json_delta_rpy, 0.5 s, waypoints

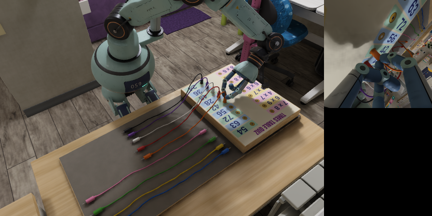R 456 188 76, 1 -76 -66, 0 -66 76, 18, tips 0 28 101, 8 8 145, -8 8 145. Base. Camera 948 -387 780, -61 34 -72, 54 84 -7

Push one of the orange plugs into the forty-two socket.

{"arm": {"position": {"x": 0.5, "y": -3.7, "z": 5.8}, "rotation": {"roll": -0.5, "pitch": 0.3, "yaw": 0.3}, "grip": 0.00, "thumb": {"thumb_x": 0.0, "thumb_y": -0.2, "thumb_z": 0.0}, "index": {"index_x": -12.4, "index_y": -6.1, "index_z": -6.8}, "middle": {"middle_x": 12.5, "middle_y": -6.7, "middle_z": -7.1}}, "base": {"forward": 0.2, "left": -0.7, "turn_left": 0.0}}
